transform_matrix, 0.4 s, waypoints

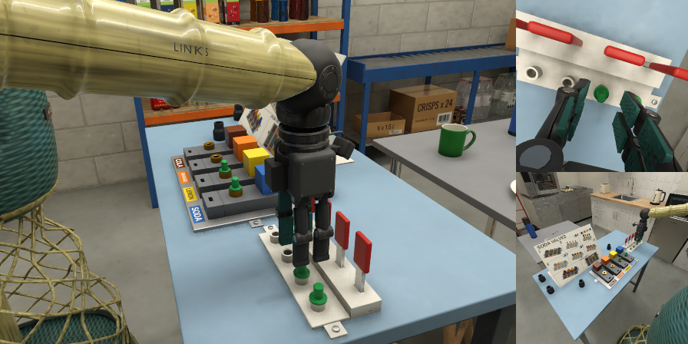R 620 -562 78, 0 -1 -100, 4 -100 1, 42. Base. Camera 445 -998 405, 23 88 -42, 96 -27 -4
matrix: 0.999 0.035 0.003 0.620 0.035 -0.999 -0.006 -0.562 0.003 0.006 -1.000 0.078; gripper: 0.042
base: 0.000 0.000 0.000

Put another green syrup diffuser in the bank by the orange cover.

matrix: 0.999 0.033 0.006 0.619 0.033 -0.999 -0.008 -0.561 0.006 0.008 -1.000 0.047; gripper: 0.043
base: 0.000 0.000 0.001
